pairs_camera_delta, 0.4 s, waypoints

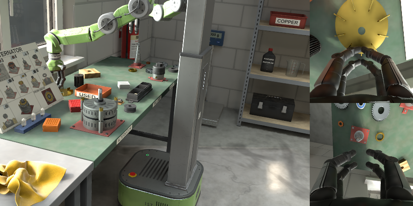R -139 -479 2266, -7 93 36, -9 35 -93, 23, tips 18 -19 146, 18 20 147, -18 19 146, -18 -19 147. L -522 -87 1789, -8 93 36, -69 21 -69, 0, tips 19 5 145, 18 -6 146, -18 -5 145, -18 4 145. Base. Camera 614, 8 -93 -36

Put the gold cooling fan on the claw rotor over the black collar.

R: position x=+0 y=+0 z=+0 rotation rx=-0.2 ry=+0.5 rz=+0.0 grip=+1 thumb thumb_x=+0 thumb_y=+0 thumb_z=+0 index index_x=+0 index_y=+0 index_z=+0 middle middle_x=+0 middle_y=-1 middle_z=+0 ring ring_x=+0 ring_y=+0 ring_z=+0 | L: position x=+0 y=-4 z=-1 rotation rx=+0.0 ry=+0.0 rz=+0.3 thumb thumb_x=+0 thumb_y=-27 thumb_z=-18 index index_x=+0 index_y=+41 index_z=-32 middle middle_x=+0 middle_y=+38 middle_z=-30 ring ring_x=+0 ring_y=-38 ring_z=-31 | base forward=+0 left=+0 turn_left=+0.0
